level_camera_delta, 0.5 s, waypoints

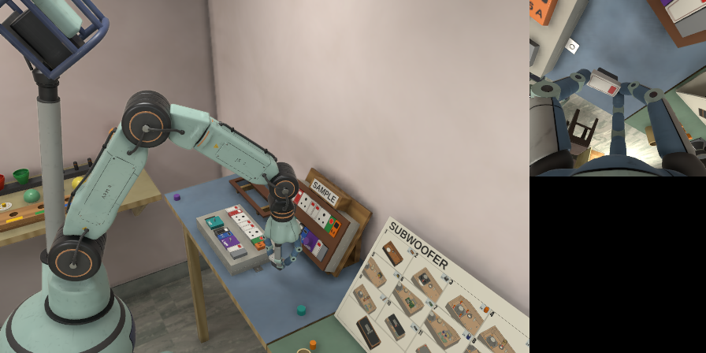R 30 839 966, 1 100 0, 66 0 -75, 30, tips 0 -50 147, 8 6 146, -8 6 147. Base. Camera 1735, -1 51 86, 100 2 0

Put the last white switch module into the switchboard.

R401474594500428501485t500515498i494491495m506491495 B500500500
